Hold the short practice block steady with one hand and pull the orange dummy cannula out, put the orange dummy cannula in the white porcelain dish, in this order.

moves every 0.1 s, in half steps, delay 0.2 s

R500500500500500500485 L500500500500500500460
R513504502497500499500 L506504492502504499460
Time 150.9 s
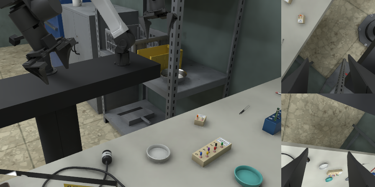C527 R439568417546589504555468578075 L513553469517591463408528528075

R534508505494498496500 L514508478504510501460
R564516507488498491500 L525514462508516499471
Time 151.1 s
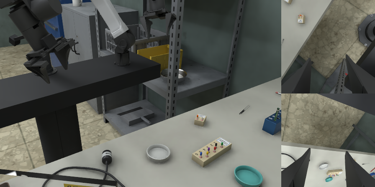C527 R440568417546589504554468578060 L513553468516592463408528529045

R591524511483498487500 L534520446512524498500
R610528512480498486500 L538526434515528499500
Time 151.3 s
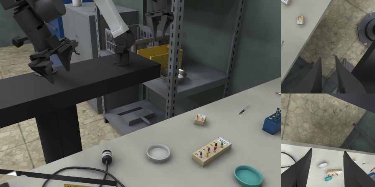C527 R445570417547588502553470579060 L515555465514592464410527534016

R617528512480498486500 L539528429516530498500
R619528513480498486500 L541530428516532498500
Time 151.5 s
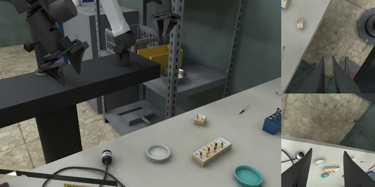C527 R455572418551586497551473582060 L518557459512594467413526543016

R617530514479496484500 L541532428516532498500
R617534514479496484500 L541534430516532498500
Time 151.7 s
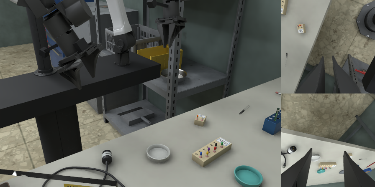C527 R466575420555583492549476584060 L522560452509595471418523553016

R619538513478496485500 L541536430517532500500
R621540513478496486500 L541538430517532500500
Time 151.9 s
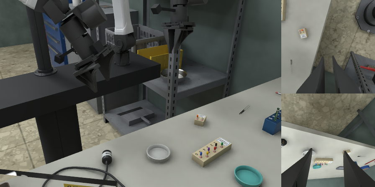C527 R477578421560579487547479586060 L526563445506597475424521562016

R618540511478496486500 L539540431517532500500
R617538512478496486500 L538544434517532500500
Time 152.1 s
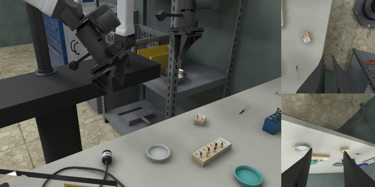C527 R488582422563575482545483588060 L530566438504598480431517570016

R614536511478496485500 L536546434517532500500
R613534509478496485500 L535550437517532500500
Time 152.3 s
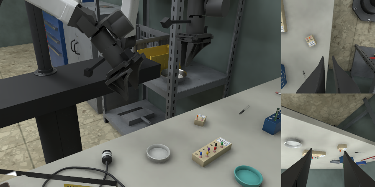C527 R499585424567571478543487589060 L534570432502599484439514578016

R613538507478496486500 L534552439517532500500
R604538501480496486500 L528554448517532500500
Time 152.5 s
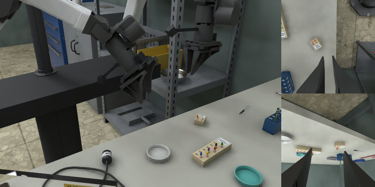C527 R510588425571566474541491591060 L538575425501599489447510584016

R592536497483496487500 L523554456515528499500
R572532494486498490500 L515548471513522500500
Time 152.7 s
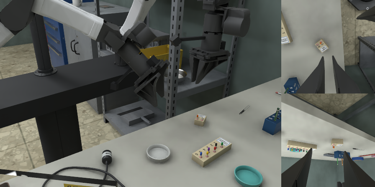C527 R518591425573562472540494591060 L540578421501600493454507588016

R549526494489498493500 L508536487509516501500
R526518495 L503522497
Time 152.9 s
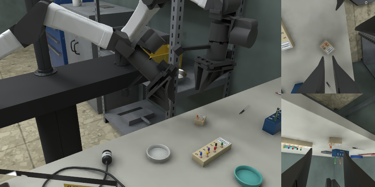C527 R526594425576557470539497592060 L543583417501600497462503592016

R509512497
hold
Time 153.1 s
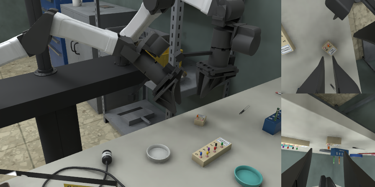C527 R531596424578554469538498592060 L543586416500600499466501594016

hold
R499504498496500501504 L501502502502502499500
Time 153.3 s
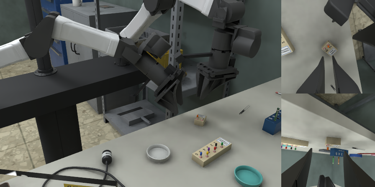C527 R531596424578554469538498592060 L543587416500600499466501594016

R506508498495500498500 L501508502502504499500
R515510495494500489500 L501514502502506499500
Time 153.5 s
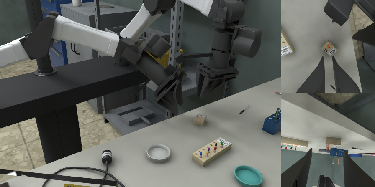C527 R531596424578554469538499592064 L543587416500600499467501594016

R532516495490500478500 L501526502499510498500
R547524494486500467500 L501536502499514496500
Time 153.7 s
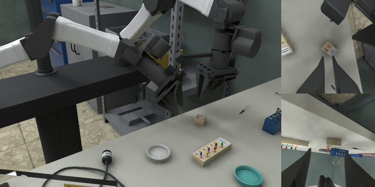C527 R533597424580551468538499592064 L543588416500600500468500595016

R552528490484500461500 L501542502499516496500
R550530491484500459500 L501542502498516494500
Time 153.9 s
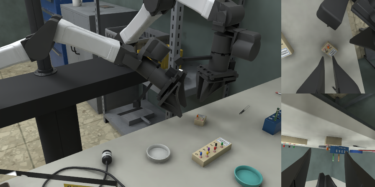C527 R537599424584542466538499593064 L543591416501600499472501596016

R543528491486500465500 L501538502498514494500
R533522492488500472500 L501530502499512496500
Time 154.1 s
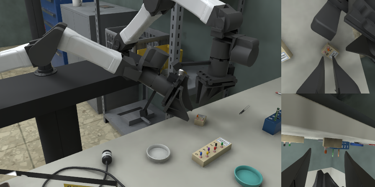C527 R541601423588532465538499593064 L543594416502600498476502597016

R521514495493498479500 L503518501497508499500
R513512493495500487500 L503512501499506498500
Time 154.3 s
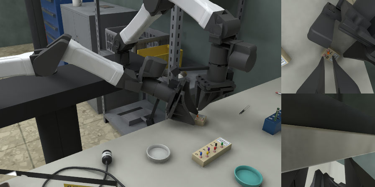C527 R545604422591518464537498593064 L543598416503600498481503598016

L500508500
hold
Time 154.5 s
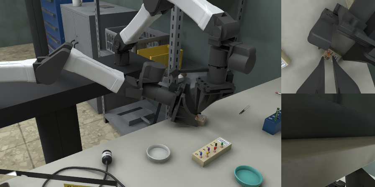C527 R547605422592513464537498593064 L543599416503600497482504598016

hold
hold
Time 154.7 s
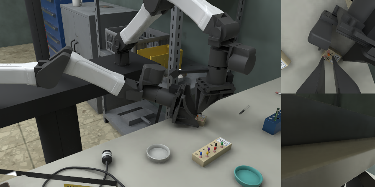C527 R547605422592512464537498593064 L544599416504600497483504598016

R494500502499506498500
R489498504499510498500
R489498500499510498500
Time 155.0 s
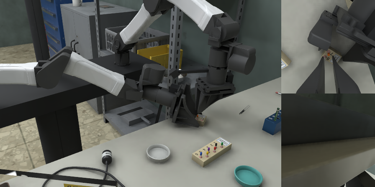C527 R547605422592512464537498593064 L544599416504600497483504598016

hold
hold
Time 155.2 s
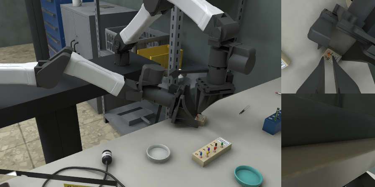C527 R546605422591511460540497591064 L544599416504600497483504598016

hold
R500496500500500500470 L501506497
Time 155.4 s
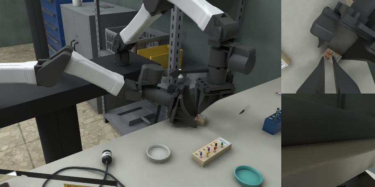C527 R546605422591510459541497591064 L544599416504600497483504598016

L501508497
L501510496
